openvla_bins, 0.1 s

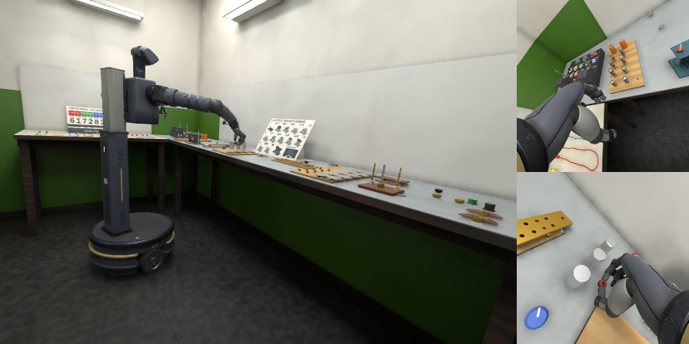R -158 -210 1883, -8 98 19, 62 -10 78, 4, tips 18 32 106, 18 60 108, 7 44 65, -10 41 58, -21 40 53. L -868 -493 2121, -8 98 20, -46 14 -87, 65, tips 15 -7 124, 23 -87 126, 6 -87 126, -10 -41 66, -21 -39 59. Base. Camera 1025, 8 -98 -19

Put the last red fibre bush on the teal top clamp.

126 107 125 128 128 128 0 128 128 128 128 128 128 128 128 128 128 128 128 128 128 128 128 128 128 128 128 128 173 128 128 128 128 128 128 128 128 128 128 128 128 128 128 128 128 128 128
